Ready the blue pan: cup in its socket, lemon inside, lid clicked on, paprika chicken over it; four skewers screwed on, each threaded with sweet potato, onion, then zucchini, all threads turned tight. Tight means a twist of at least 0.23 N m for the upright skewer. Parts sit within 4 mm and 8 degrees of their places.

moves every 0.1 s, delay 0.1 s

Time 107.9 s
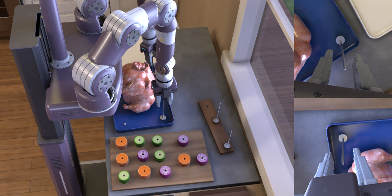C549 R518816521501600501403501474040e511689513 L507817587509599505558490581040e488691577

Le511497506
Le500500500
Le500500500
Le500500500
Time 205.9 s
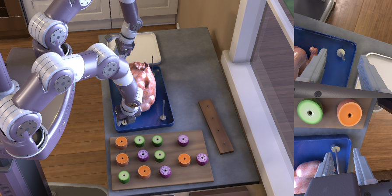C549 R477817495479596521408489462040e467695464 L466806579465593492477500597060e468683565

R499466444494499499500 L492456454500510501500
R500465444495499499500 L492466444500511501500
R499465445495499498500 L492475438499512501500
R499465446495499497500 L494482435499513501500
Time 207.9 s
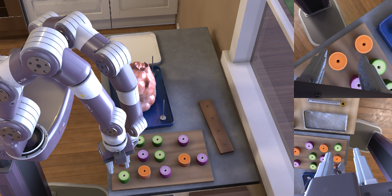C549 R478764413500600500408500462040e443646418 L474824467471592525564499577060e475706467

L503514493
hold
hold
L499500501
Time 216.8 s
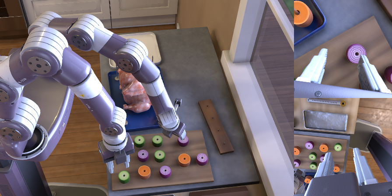C549 R479764413500600500408500462040e443646418 L534828489521593531581501442059e489715485

L516504496499504499500
hold
hold
hold
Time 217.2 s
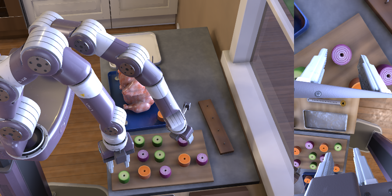C549 R478764414500600500408500462040e443646418 L538829488523593530579500439059e489718486

hold
L500507503
L500515505
L500518504
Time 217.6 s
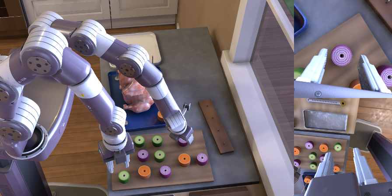C549 R478764414500600500408500462040e443646418 L538832489523593530579500439059e489721486

L500514502
L499512501
L499509500
L499505500
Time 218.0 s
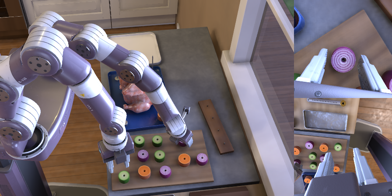C549 R478764414500600500408500462040e443646418 L539838489523593530579500439059e489727487

hold
hold
L499499501500500500497
hold
hold
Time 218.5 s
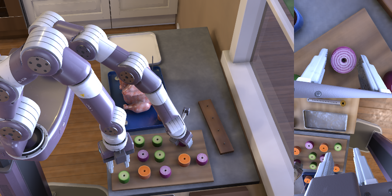C549 R478764414500600500408500462040e443646418 L539839489523593530579500439056e489728487

L499499500500500500497
hold
L499499500500500499497
L499499501
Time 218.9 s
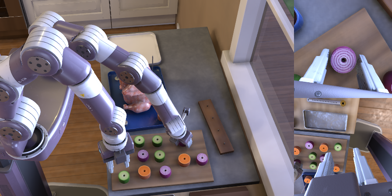C549 R478764414500600500408500462040e443646418 L539839489523593530579500439050e488728487

L499499501500500500497
hold
L499499500500500500497
hold
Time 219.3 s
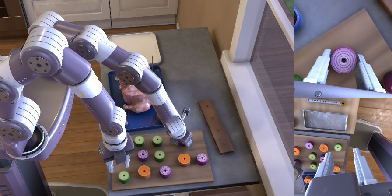C549 R478764414500600500408500462040e443646418 L539839489523593530579500439047e488728487

hold
L499497501500500500497
L499485501
L497470503500498500500
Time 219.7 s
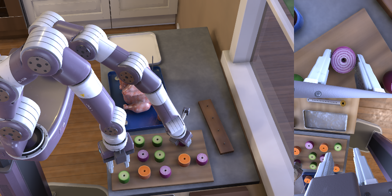C549 R478764414500600500408500462040e443646418 L539836489523593530579500439046e489725487

L490459513500493500500
L483454525500488500500
L478453534500485500500
L476455537501483501500
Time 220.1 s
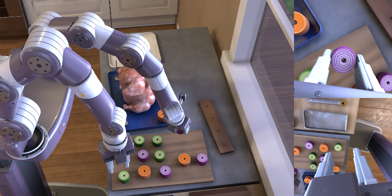C549 R478764413500600500408500462040e443646418 L533818498519593532587499451045e489704490

L477459534501484501500
Re500500500 L479463530501487501500e497461516
L484473523500491501500
L489484516500494500500
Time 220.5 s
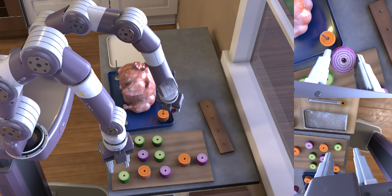C549 R478764414500600500408500462040e443646418 L525803510512593535595499468045e488687497

L493493509
L497497504
hold
L499499500
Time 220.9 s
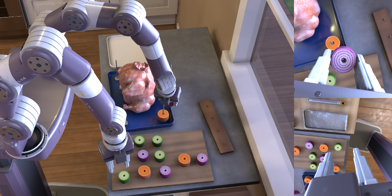C549 R478764414500600500408500462040e443646418 L523802512512593536596499471045e487685499

hold
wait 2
L498498500
hold
L499499500
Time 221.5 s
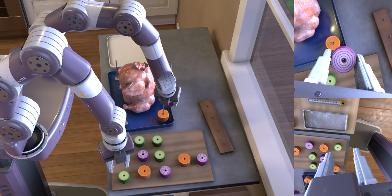C549 R478764414500600500408500462040e443646418 L523801512512593536596500471045e487685499

hold
hold
L494500510500500501500
L489502520
L487505523
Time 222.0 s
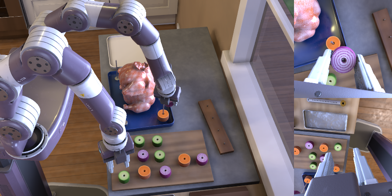C549 R478764413500600500408500462040e443646418 L522802515511593536596500471045e487685501

L489508519
L493510512
L497512504
L499516500
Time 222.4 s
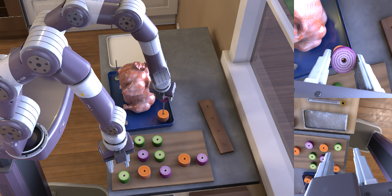C549 R478764414500600500408500462040e443646418 L519806521511593536596500471045e488688504

L499521499
L499528500
L499534501
L499534501
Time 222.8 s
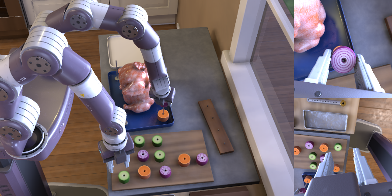C549 R478764414500600500408500462040e443646418 L518817521510593536596501471045e490699504

L499530500
L499522499
L499515500
L499507500
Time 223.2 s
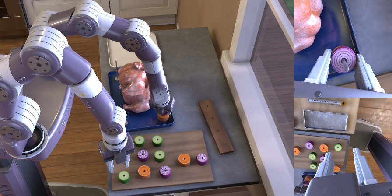C549 R479764414500600500408500462040e443646418 L518829521510593536596501471045e491710504

hold
L499499500
hold
L499499500500500500512
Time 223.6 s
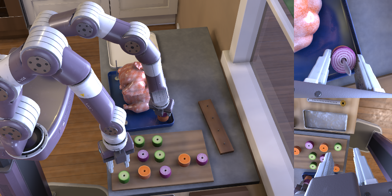C549 R478764414500600500408500462040e443646418 L518830521511593536596501471045e491710504

hold
hold
hold
L499497501
L499487500
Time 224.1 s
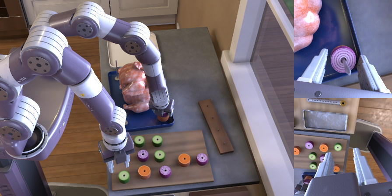C549 R478764414500600500408500462040e443646418 L518830521510593536596501471057e491710504

L499477497500499499500
L497481486500497499500
L493492472500495500500
L491504457500493500500
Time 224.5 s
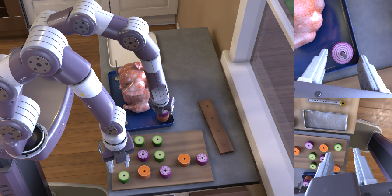C549 R478764414500600500408500462040e443646418 L517823515510593536597500475057e490704499

L490511448500491500500
L490511449500491500500
L490509454499492500500
L493508467499495500500
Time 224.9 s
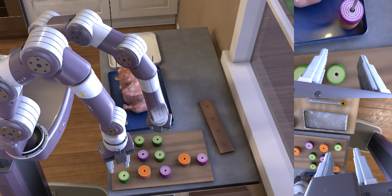C549 R479764413500600500408500462040e443646418 L514827494505592538599500487057e486710484

L495507479499497500500
L498504491
L499501498
hold
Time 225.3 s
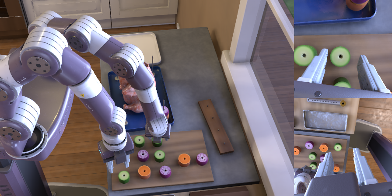C549 R478764414500600500408500462040e443646418 L513830489504593538599500490057e485713480

hold
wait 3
L500499502
hold
hold
